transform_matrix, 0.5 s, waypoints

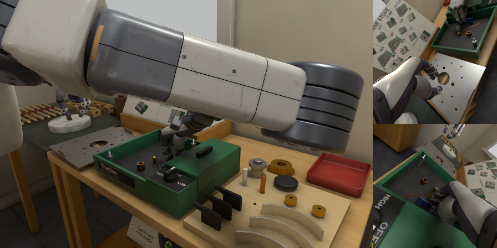R 472 -187 835, 4 10 -99, 28 95 10, 0, tips 14 40 124, 24 54 125, 5 54 125, -10 43 56, -22 42 51. L 485 185 932, 0 0 -100, -63 78 0, 24, tips 15 -27 124, 24 -66 125, 7 -67 125, -10 -40 66, -21 -39 59. Base. Camera -119 -509 1186, 85 40 -34, 41 -91 -3
right matrix: -0.960 0.279 0.038 0.472 0.282 0.955 0.096 -0.187 -0.010 0.103 -0.995 0.835; gripper: 0.000; thumb: 0.014 0.040 0.124; index: 0.024 0.054 0.125; middle: 0.005 0.054 0.125; ring: -0.010 0.043 0.056; little: -0.022 0.042 0.051
left matrix: -0.779 -0.627 0.002 0.485 -0.627 0.779 -0.005 0.185 0.001 -0.005 -1.000 0.932; gripper: 0.024; thumb: 0.015 -0.027 0.124; index: 0.024 -0.066 0.125; middle: 0.007 -0.067 0.125; ring: -0.010 -0.040 0.066; little: -0.021 -0.039 0.059
base: 0.000 0.000 0.000

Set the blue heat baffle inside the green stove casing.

right matrix: -0.960 0.279 0.037 0.472 0.281 0.955 0.095 -0.187 -0.009 0.102 -0.995 0.868; gripper: 0.013; thumb: 0.015 0.033 0.124; index: 0.024 0.061 0.125; middle: 0.006 0.060 0.125; ring: -0.010 0.040 0.060; little: -0.022 0.041 0.054
left matrix: -0.779 -0.627 0.002 0.485 -0.627 0.779 -0.005 0.185 0.002 -0.005 -1.000 0.932; thumb: 0.015 -0.027 0.125; index: 0.024 -0.066 0.126
